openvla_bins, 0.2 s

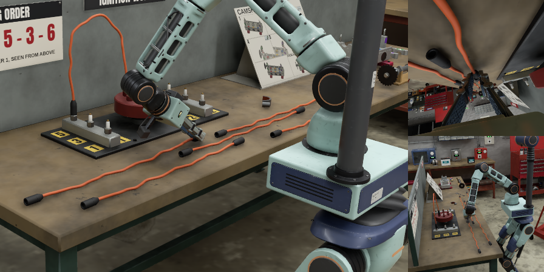R -24 -7 1827, 48 39 79, -76 -26 59, 17. Base. Camera 659, 5 -94 -35

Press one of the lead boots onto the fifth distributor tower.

127 110 126 111 123 142 0 128 128 128
